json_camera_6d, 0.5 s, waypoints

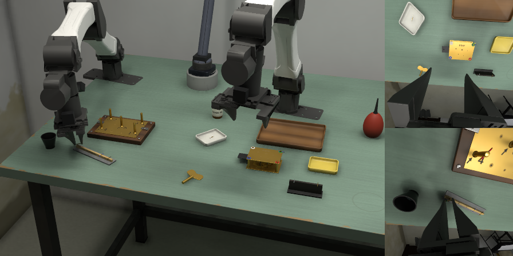R -295 31 1403, 8 90 42, 99 -12 7, 15. L 135 -20 1268, -3 87 49, 90 23 -36, 75. Camera 742, -1 -87 -49
{"right": {"position": [-0.295, 0.031, 1.403], "rotation": [-0.119, -0.412, 0.903, 0.990, -0.123, 0.075], "gripper": 0.015}, "left": {"position": [0.135, -0.020, 1.268], "rotation": [0.429, -0.429, 0.795, 0.903, 0.230, -0.363], "gripper": 0.075}}

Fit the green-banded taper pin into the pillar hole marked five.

{"right": {"position": [-0.294, 0.034, 1.404], "rotation": [-0.728, -0.258, 0.635, 0.680, -0.385, 0.624], "gripper": 0.014}, "left": {"position": [0.135, -0.020, 1.268], "rotation": [0.429, -0.429, 0.795, 0.903, 0.231, -0.363], "gripper": 0.075}}
